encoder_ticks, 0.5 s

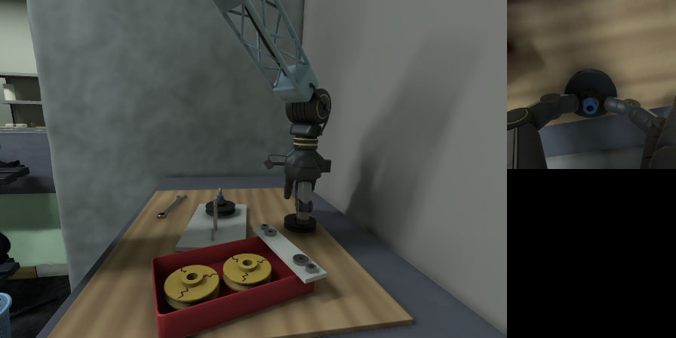R joints 2 63 28 74 -33 51 -42, 852 195 48, 0 0 -100, 25 97 0, 35, tips 0 -30 158, 30 125 157, 0 28 161, -30 124 157. Torso joints 541. Camera 629 -373 299, 16 96 -21, 99 -16 2
2074,2770,2371,2891,1670,2624,1576,35,0,-30,158,30,125,157,0,28,161,-30,124,157,541

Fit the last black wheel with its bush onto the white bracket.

2074,2770,2370,2891,1669,2622,1576,19,0,-21,158,30,125,157,0,19,161,-30,124,157,541
